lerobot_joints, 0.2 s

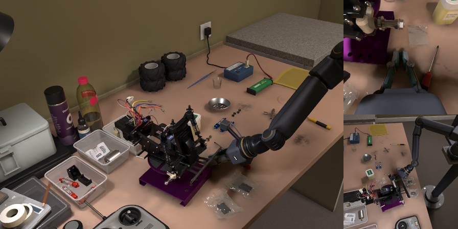R joints 44 89 47 117 -2 -48 109, 588 69 25, 75 26 -62, 33 -95 0, 9. Camera 53 673 738, 64 -54 -55, -67 -74 -7
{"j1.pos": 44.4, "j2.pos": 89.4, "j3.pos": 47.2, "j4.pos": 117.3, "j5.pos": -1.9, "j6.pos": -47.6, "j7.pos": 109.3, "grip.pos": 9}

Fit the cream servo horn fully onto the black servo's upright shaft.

{"j1.pos": 47.7, "j2.pos": 83.8, "j3.pos": 47.2, "j4.pos": 119.1, "j5.pos": -1.2, "j6.pos": -42.3, "j7.pos": 110.2, "grip.pos": 0}
